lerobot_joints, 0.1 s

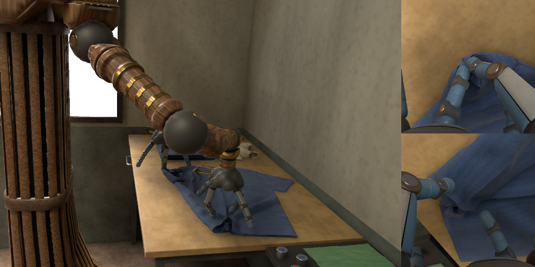R joints 61 68 -115 113 59 -77 37, 540 -245 853, 0 0 -100, 91 40 0, 61, tips 0 -40 179, 145 0 158, 0 41 179, -146 0 158. L joints 71 71 -130 133 48 -77 -16, 388 253 858, 0 0 -100, 0 100 0, 0, tips 0 10 182, 121 0 175, 0 -8 183, -121 0 175. Torso joints 455. Base. Camera 141 -1437 1484, 23 94 -26, 97 -22 7
{"right_j1.pos": 60.6, "right_j2.pos": 67.8, "right_j3.pos": -115.4, "right_j4.pos": 113.1, "right_j5.pos": 59.0, "right_j6.pos": -77.4, "right_j7.pos": 37.2, "right_grip.pos": 31, "right_thumb_x.pos": 0.0, "right_thumb_y.pos": -40.5, "right_thumb_z.pos": 178.5, "right_index_x.pos": 145.5, "right_index_y.pos": 0.0, "right_index_z.pos": 157.5, "right_middle_x.pos": 0.2, "right_middle_y.pos": 40.6, "right_middle_z.pos": 178.6, "right_ring_x.pos": -145.6, "right_ring_y.pos": 0.0, "right_ring_z.pos": 157.6, "left_j1.pos": 71.3, "left_j2.pos": 70.8, "left_j3.pos": -129.9, "left_j4.pos": 132.7, "left_j5.pos": 47.9, "left_j6.pos": -77.3, "left_j7.pos": -16.4, "left_grip.pos": 0, "left_thumb_x.pos": 0.0, "left_thumb_y.pos": 9.9, "left_thumb_z.pos": 181.8, "left_index_x.pos": 121.4, "left_index_y.pos": 0.0, "left_index_z.pos": 175.1, "left_middle_x.pos": 0.1, "left_middle_y.pos": -8.0, "left_middle_z.pos": 182.9, "left_ring_x.pos": -121.5, "left_ring_y.pos": 0.0, "left_ring_z.pos": 175.1, "t1.pos": 455.3, "forward.pos": 0.0, "left.pos": 0.0, "turn_left.pos": 0.0}

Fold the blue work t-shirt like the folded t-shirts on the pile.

{"right_j1.pos": 60.7, "right_j2.pos": 68.5, "right_j3.pos": -114.5, "right_j4.pos": 114.6, "right_j5.pos": 59.8, "right_j6.pos": -78.5, "right_j7.pos": 37.9, "right_grip.pos": 31, "right_thumb_x.pos": 0.0, "right_thumb_y.pos": -40.3, "right_thumb_z.pos": 178.1, "right_index_x.pos": 145.9, "right_index_y.pos": 0.0, "right_index_z.pos": 157.2, "right_middle_x.pos": 0.2, "right_middle_y.pos": 39.6, "right_middle_z.pos": 178.8, "right_ring_x.pos": -146.0, "right_ring_y.pos": 0.0, "right_ring_z.pos": 157.2, "left_j1.pos": 71.3, "left_j2.pos": 70.8, "left_j3.pos": -129.9, "left_j4.pos": 132.7, "left_j5.pos": 47.9, "left_j6.pos": -77.3, "left_j7.pos": -16.4, "left_grip.pos": 0, "left_thumb_x.pos": 0.0, "left_thumb_y.pos": -28.0, "left_thumb_z.pos": 153.3, "left_index_x.pos": 121.4, "left_index_y.pos": 0.0, "left_index_z.pos": 175.2, "left_middle_x.pos": 0.1, "left_middle_y.pos": 47.0, "left_middle_z.pos": 138.7, "left_ring_x.pos": -121.4, "left_ring_y.pos": 0.0, "left_ring_z.pos": 175.2, "t1.pos": 455.4, "forward.pos": 0.0, "left.pos": 0.0, "turn_left.pos": 0.0}
